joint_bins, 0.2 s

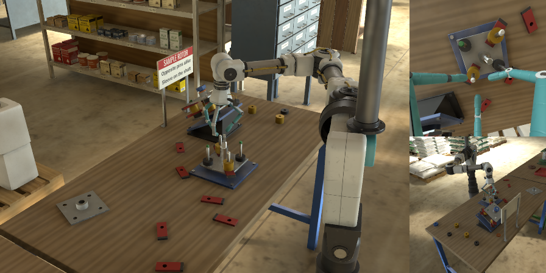R joints 93 80 -91 112 90 -87 2, 499 -472 125, 4 3 -100, 87 50 5, 50, tips 0 -31 171, 27 16 171, -27 16 171. Torso joints 333. Base. Camera 44 1062 988, 28 -83 -48, -95 -31 -1

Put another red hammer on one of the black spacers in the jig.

131 115 133 138 133 122 153 74 128 128 128 128 128 128 128 128 128 128 128 128 128
